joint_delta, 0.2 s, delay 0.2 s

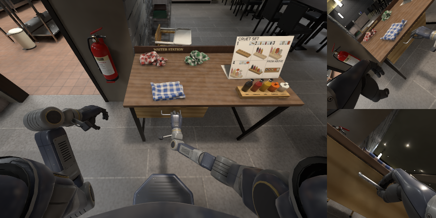R joints 8 20 -71 36 76 61 -33, 576 -69 723, 84 0 -55, 55 0 84, 0, tips 15 43 124, 23 53 125, 7 50 125, -10 40 65, -22 40 58. L joints 79 19 -50 122 40 -100 -25, 388 305 942, 0 0 -100, -95 30 0, 41, tips 15 -19 124, 23 -74 125, 6 -75 125, -10 -40 66, -21 -39 59. Torso joints 601. Base. Head 0 54. Camera 106 1 1452, 58 0 -81, 0 -100 0

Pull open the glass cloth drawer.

R507497498507495501497500t505538477i496481490m497481487r500500496l501501497 L503498500503500498498501t500500500i500499500m500500500r500500500l500500500
